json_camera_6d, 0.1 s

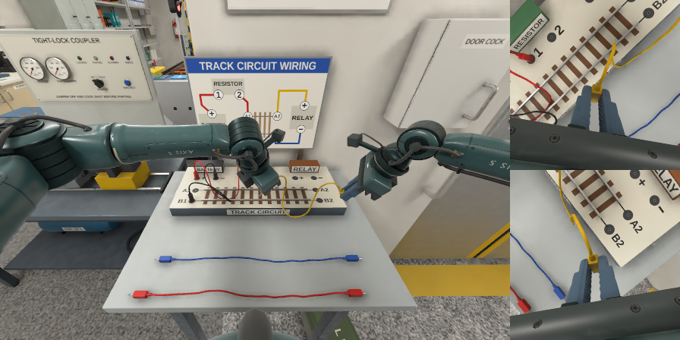R 244 62 520, -30 56 77, 43 -65 63, 12. L 26 46 529, 21 49 84, 56 65 -52, 12. Base. Head 0 37. Camera 1321, 0 -80 -60
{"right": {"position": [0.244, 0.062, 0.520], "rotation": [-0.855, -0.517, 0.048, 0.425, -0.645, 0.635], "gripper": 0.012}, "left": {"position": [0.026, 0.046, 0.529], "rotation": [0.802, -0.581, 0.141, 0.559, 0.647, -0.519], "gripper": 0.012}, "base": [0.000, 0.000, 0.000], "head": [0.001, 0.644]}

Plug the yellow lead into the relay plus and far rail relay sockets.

{"right": {"position": [0.241, 0.044, 0.543], "rotation": [-0.776, -0.630, -0.028, 0.482, -0.621, 0.618], "gripper": 0.000}, "left": {"position": [0.057, 0.026, 0.559], "rotation": [0.714, -0.696, 0.068, 0.633, 0.602, -0.487], "gripper": 0.000}, "base": [0.000, 0.000, 0.000], "head": [0.000, 0.644]}
